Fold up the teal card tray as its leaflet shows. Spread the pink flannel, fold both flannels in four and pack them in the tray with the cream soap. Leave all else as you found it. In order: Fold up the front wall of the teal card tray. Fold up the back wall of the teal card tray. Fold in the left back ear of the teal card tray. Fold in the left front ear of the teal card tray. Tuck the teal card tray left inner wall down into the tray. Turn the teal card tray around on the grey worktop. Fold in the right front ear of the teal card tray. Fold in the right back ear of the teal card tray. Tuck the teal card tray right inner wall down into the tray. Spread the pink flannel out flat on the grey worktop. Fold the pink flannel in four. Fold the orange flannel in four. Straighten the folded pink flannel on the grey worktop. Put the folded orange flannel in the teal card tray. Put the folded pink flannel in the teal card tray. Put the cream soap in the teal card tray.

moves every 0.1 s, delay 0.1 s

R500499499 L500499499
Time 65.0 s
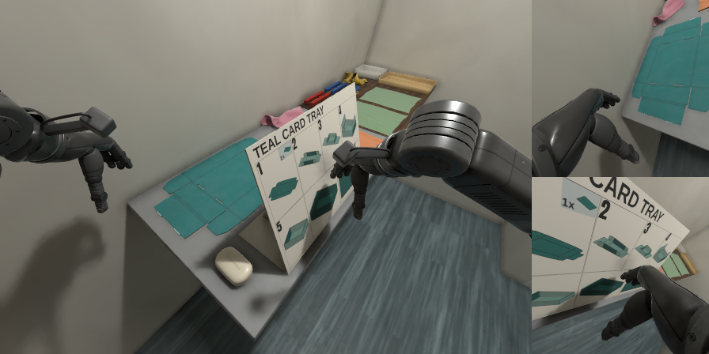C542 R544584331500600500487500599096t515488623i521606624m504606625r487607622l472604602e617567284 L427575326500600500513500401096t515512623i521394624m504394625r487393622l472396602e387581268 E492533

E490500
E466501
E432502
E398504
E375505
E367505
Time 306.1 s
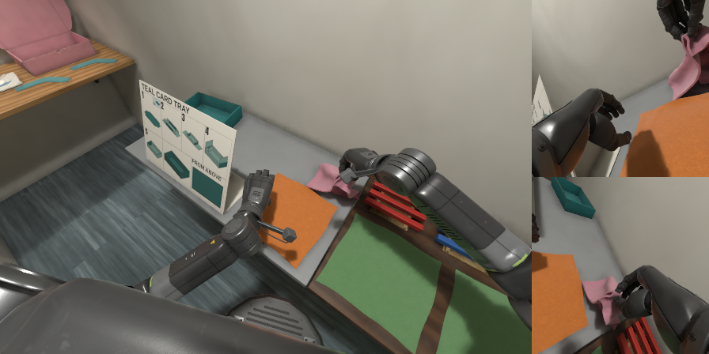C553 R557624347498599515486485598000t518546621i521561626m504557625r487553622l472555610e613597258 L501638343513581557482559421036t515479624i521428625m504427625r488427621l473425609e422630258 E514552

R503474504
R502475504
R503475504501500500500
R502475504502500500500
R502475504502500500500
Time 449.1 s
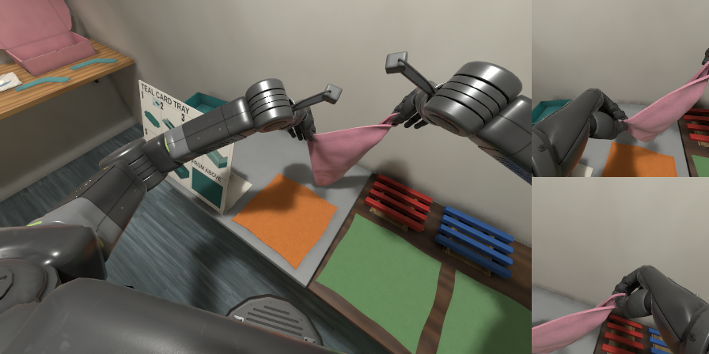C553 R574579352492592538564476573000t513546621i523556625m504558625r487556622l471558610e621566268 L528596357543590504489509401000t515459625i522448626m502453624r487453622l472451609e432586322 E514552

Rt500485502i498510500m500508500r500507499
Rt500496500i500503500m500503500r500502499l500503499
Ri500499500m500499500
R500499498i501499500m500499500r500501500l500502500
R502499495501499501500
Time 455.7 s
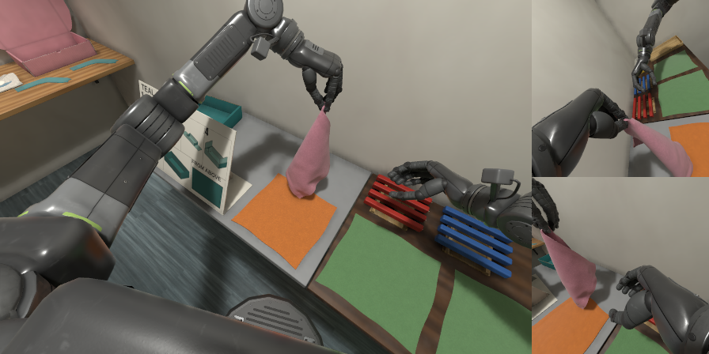C553 R576606325434571526531494595039t515520624i521574625m504574625r487574621l472576609e635565220 L533575360525597494407526524000t516457624i522447626m502453624r487453622l472451609e444567329 E514552

L499490497506508499500
L499489495508510499500
L499488495509511498500
L499490495509512498500
L499492496508512499500
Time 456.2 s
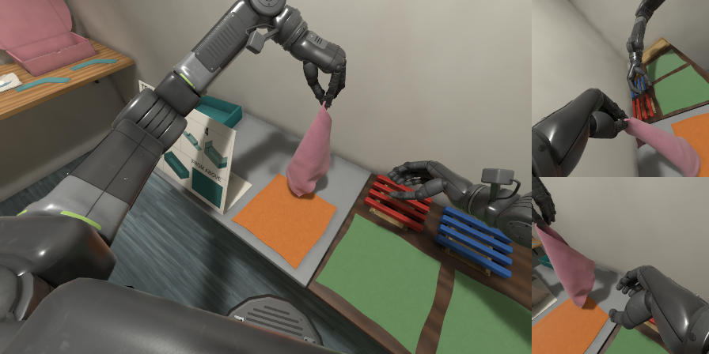C553 R576606325434571526531494595039t515520624i521574625m504574625r487574621l472576609e635565220 L533571359527596501412524541000t516457624i522447627m502453624r487453622l472451609e446565330 E514552

L499494497508512499500e504491501
L498496497508512498500
L498498497508512497500
L498498496508511496500
L498499496507511496500
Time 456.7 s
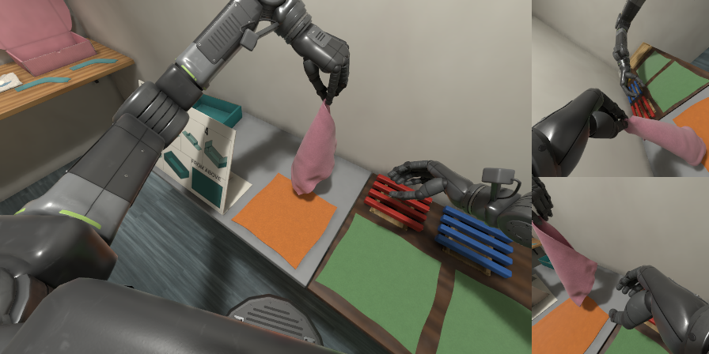C553 R576606325434571526531494595039t515520624i521574625m504574625r487574621l472576609e635565220 L533569358531595508423520561000t516457624i522447627m502454624r487453622l472451609e448562330 E514552

L498499496507512496500
L498499497507512496500
L498499497508512496500
L498500497508512496500
L498500497508512497500
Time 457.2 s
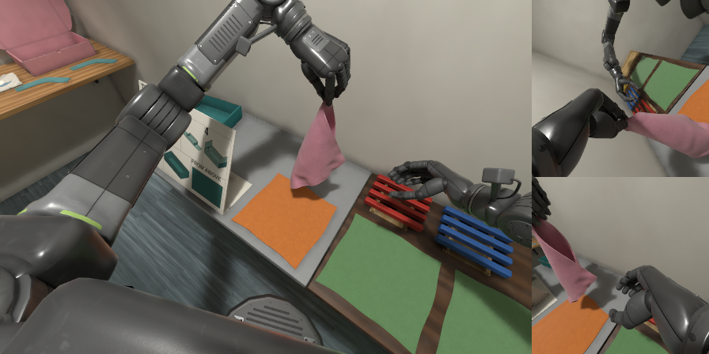C553 R576606325434571526531494595039t515520624i521574625m504574625r487574621l472576609e635565220 L533569357539591513438516577000t517456624i522447627m502454624r487453622l472451609e449563330 E514552

L498499498507512497500
L498499498507512496500
L498500498507512496500
L497504499508511495500
L497507499507511494500
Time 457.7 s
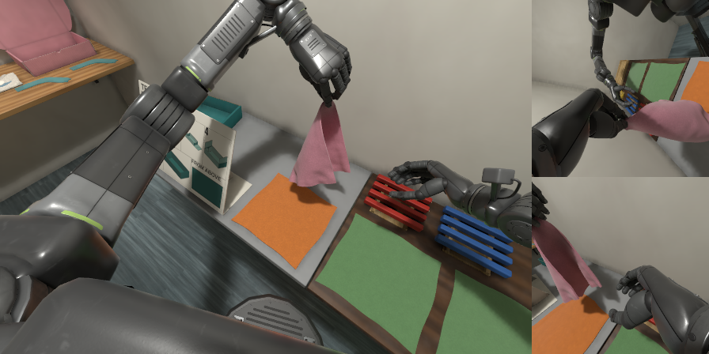C553 R576606325434571526531494595039t515520624i521574625m504574625r487574621l472576609e635565220 L533569357547587515456508589000t517456624i522447627m502454624r487453622l472451609e450563330 E514552

L497510499505509494500
L498509499504507496500
L498505499
hold
hold
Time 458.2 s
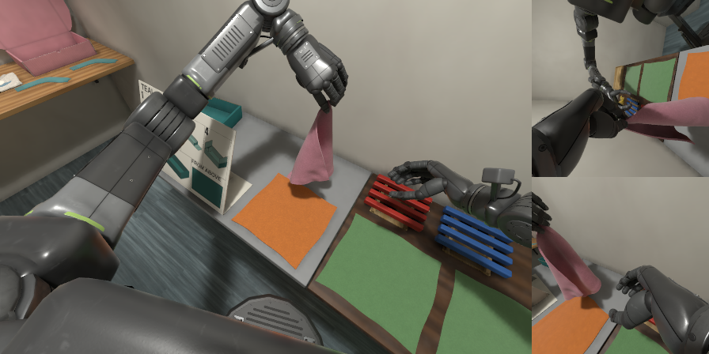C553 R576606325434571526531494595039t515520624i521574625m504574625r487574621l472576609e635565219 L533573357555582516467504594000t517456624i522447627m502454624r487453622l472451609e450566330 E514552

hold
hold
hold
hold
hold
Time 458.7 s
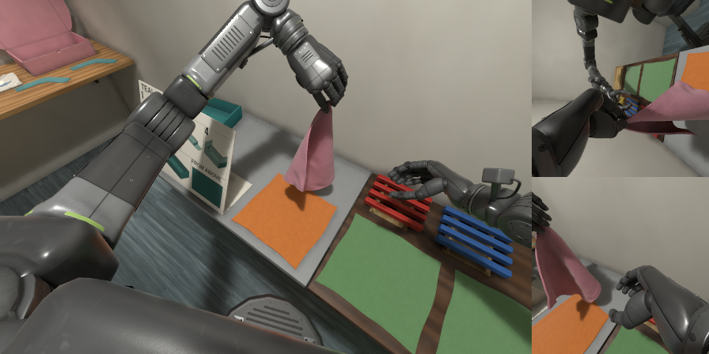C553 R576606325434571526531494595039t515520624i521574625m504574625r487574621l472576609e635565220 L533573357555582516467504594000t517456624i522447627m502454624r487453622l472451609e450566330 E514552

hold
hold
hold
hold
hold
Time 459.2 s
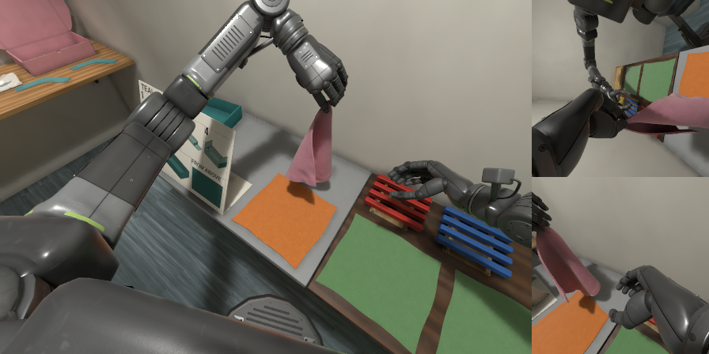C553 R576606325434571526531494595039t515520624i521574625m504574625r487574621l472576609e635565220 L533573357555582516466504594000t517456624i522447627m502454624r487453622l472451609e450566330 E514552

hold
L499499499500500499500
hold
hold
hold
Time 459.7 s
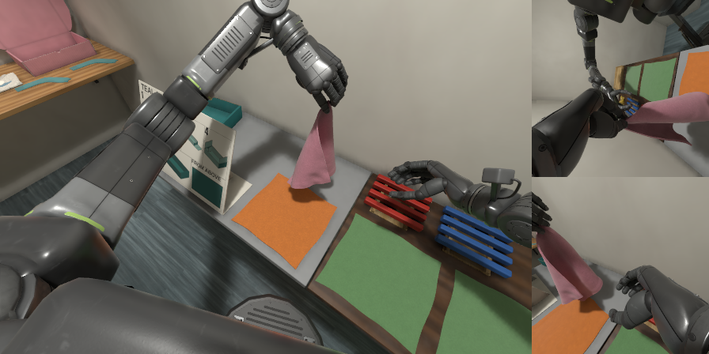C553 R576606325434571526531494595039t515520624i521574625m504574625r487574621l472576609e635565220 L533573357555582516466505594000t517456624i522447627m502454624r487453622l472451609e450567330 E514552

hold
hold
hold
hold
hold
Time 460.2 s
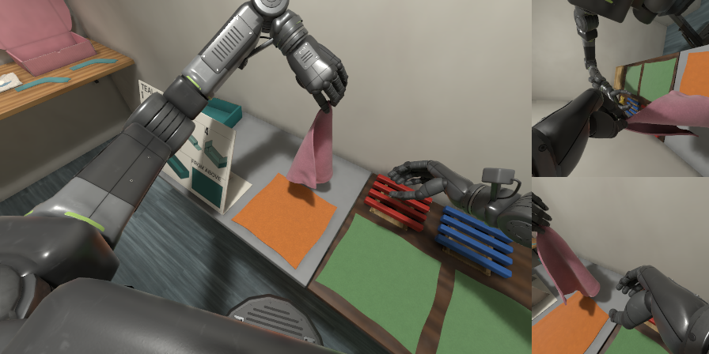C553 R576606325434571526531494595039t515520624i521574625m504574625r487574621l472576609e635565220 L533573357555582516466505594000t517456624i522447627m502454624r487453622l472451609e450567330 E514552

hold
hold
hold
hold
hold
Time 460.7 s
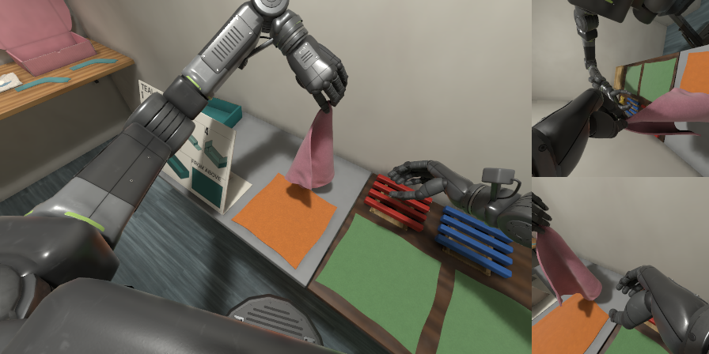C553 R576606325434571526531494595039t515520624i521574625m504574625r487574621l472576609e635565220 L533573357555582516466505594000t517456624i522447627m502454624r487453622l472451609e449567330 E514552

hold
hold
hold
hold
hold
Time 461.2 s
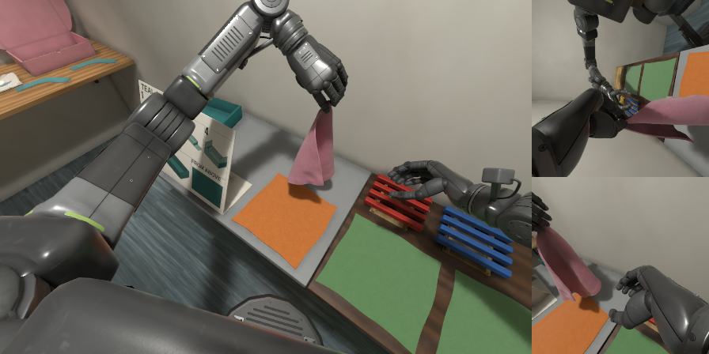C553 R576606325434571526531494595039t515520624i521574625m504574625r487574621l472576609e635565220 L533573357555582516466505594000t517456624i522447627m502454624r487453622l472451609e449567330 E514552

hold
hold
hold
hold
hold
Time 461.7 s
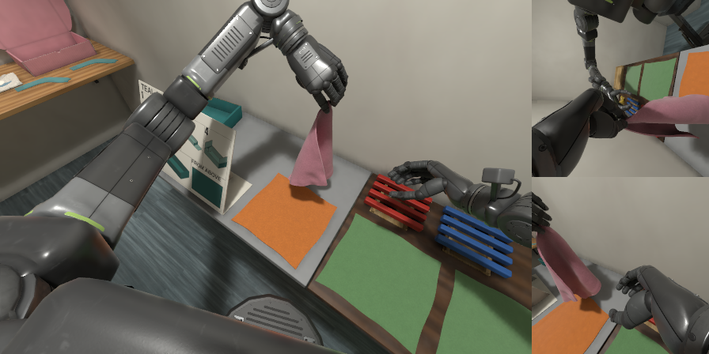C553 R576606325434571526531494595039t515520624i521574625m504574625r487574621l472576609e635565220 L533573357555582516466505594000t517456624i522447627m502454624r487453622l472451609e450567330 E514552

hold
hold
hold
hold
hold
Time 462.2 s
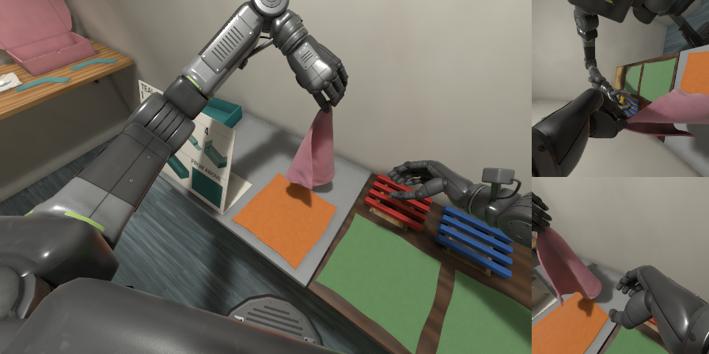C553 R576606325434571526531494595039t515520624i521574625m504574625r487574621l472576609e635565220 L533573357555582516466505594000t517456624i522447627m502454624r487453622l472451609e450567330 E514552

hold
hold
hold
hold
hold
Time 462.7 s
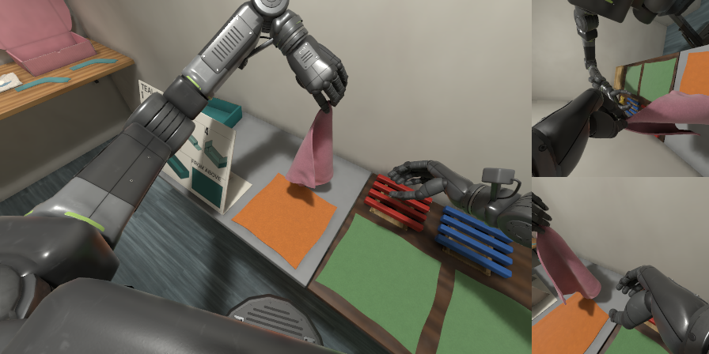C553 R576606325434571526531494595039t515520624i521574625m504574625r487574621l472576609e635565220 L533573357555582516466505594000t517456624i522447627m502454624r487453622l472451609e450567330 E514552

hold
hold
hold
hold
hold
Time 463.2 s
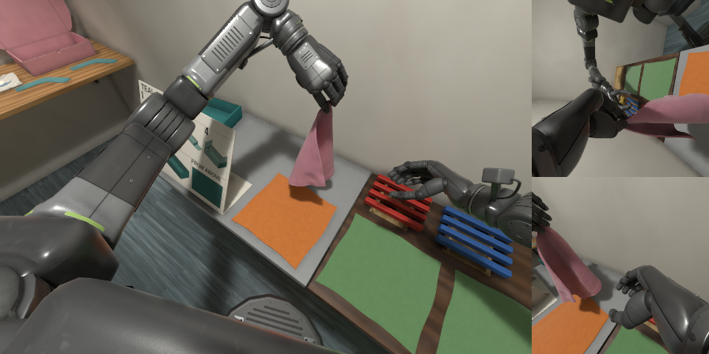C553 R576606325434571526531494595039t515520624i521574625m504574625r487574621l472576609e635565220 L533573357555582516466505594000t517456624i522447627m502454624r487453622l472451609e449567330 E514552

hold
hold
hold
hold
hold
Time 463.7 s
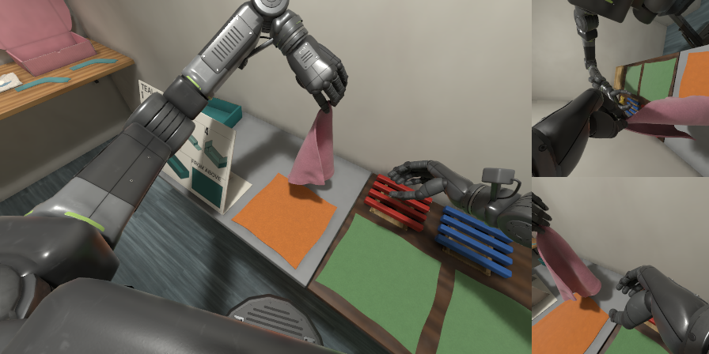C553 R576606325434571526531494595039t515520624i521574625m504574625r487574621l472576609e635565220 L533573357555582516466505594000t517456624i522447627m502454624r487453622l472451609e450567330 E514552

hold
hold
R496502499501501501500 L498500499
R493505498501503503500 L498501499500499500500
R489508497501505504500 L498503499500498500500
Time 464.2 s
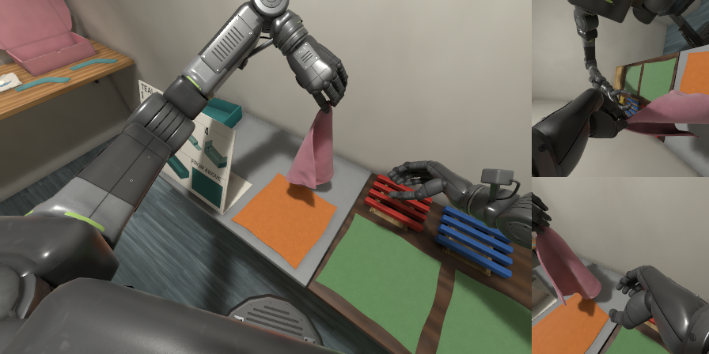C553 R576607325434570527532494595039t515520624i521574625m504574625r487574621l472576609e635565220 L533573357555582516466505594000t517456624i522447627m502454624r487453622l472451609e449567330 E514552

R486510496502506505500 L499503499500498500500
R484512496503506506500e497513500 L499504499500498500500
R484513496503506507500 L499504499500498500500
R485513496502506507500 L499505499500497500500
R484513496502506507500 L499505499501497500500
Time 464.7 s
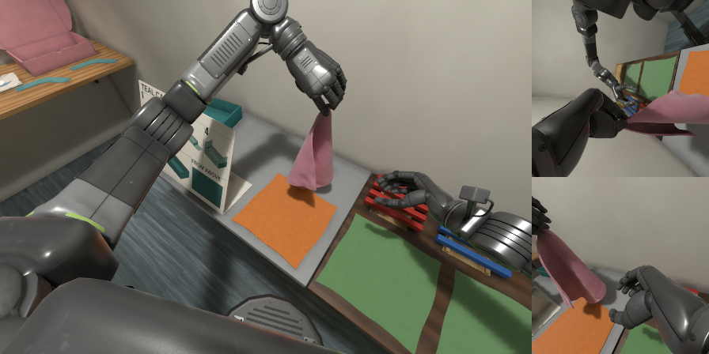C553 R569612324430562536541494591039t515520624i521574625m504574625r487574621l472576609e634571219 L533575357555582518463505593000t517456624i522447627m502454624r487453622l472451609e448568329 E514552

R484512496502506506500 L498504499501497500500
R484512496502507506500 L498504499500498500500
R485513496502507506500 L498504499500498500500
R484513497503506507500 L499505499500497500500
R484513497503506506500 L499504499
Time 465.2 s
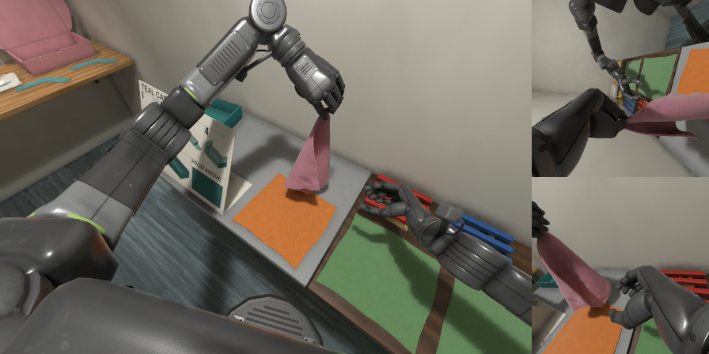C553 R562619323428553545551496586039t515520624i521574625m504574625r487574621l472576609e630584217 L533578357554582520459504591000t517456624i522446627m502454624r487453622l472451609e447571329 E514552

R484513496502506506500 L499504499500497499500
R484513496502507506500 L499504499
R485512496502507506500 L498504499500497500500e494502499
R487510497502506505500 L498503499500498500500e495500500
R491507498502504504500 L498502499
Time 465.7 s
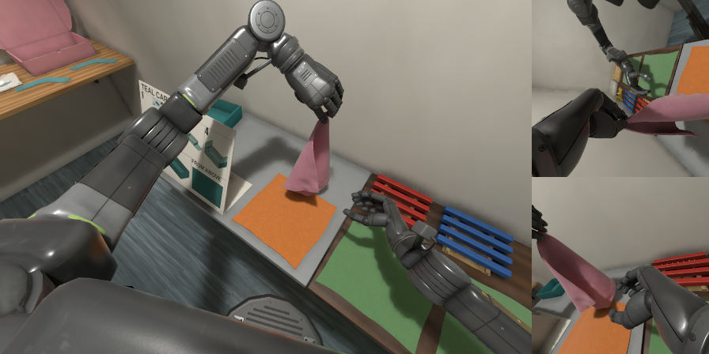C553 R556625322429544555560499580039t515520624i521574625m504574625r487574621l472576609e620601212 L533581357553582523455504589000t517456624i522446627m502453624r487453622l472451609e445573328 E514552

R494504498
hold
hold
hold
hold
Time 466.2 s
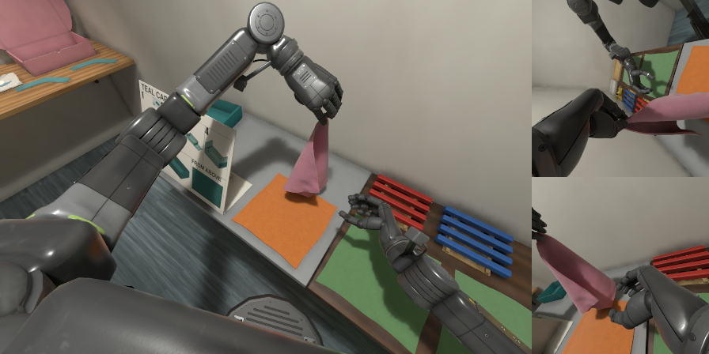C553 R554626322429541557562500578039t515520624i521574625m504574625r487574621l472576609e615606209 L533581357553582523454504589000t517456624i522446627m502453624r487453622l472451609e444573328 E514552

hold
hold
hold
hold
hold
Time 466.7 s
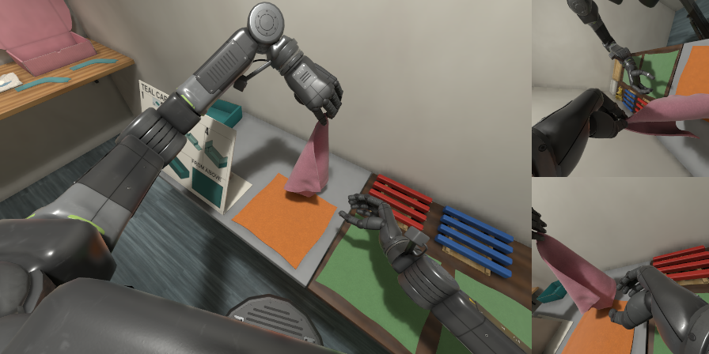C553 R554626322429541557562500578039t515520624i521574625m504574625r487574621l472576609e615606209 L533581357553582523454504589000t517456624i522446627m502453624r487453622l472451609e444573328 E514552

hold
hold
R499499500
hold
hold
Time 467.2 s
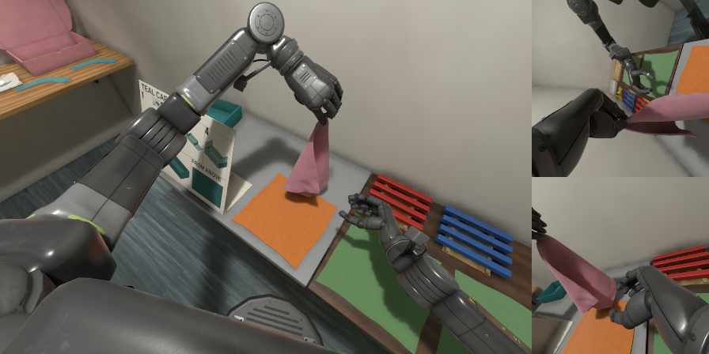C553 R554626322429541557562500578039t515520624i521574625m504574625r487574621l472576609e615606209 L533581357553582523454504589000t517456624i522446627m502453624r487453622l472451609e444573328 E514552

hold
hold
hold
hold
hold
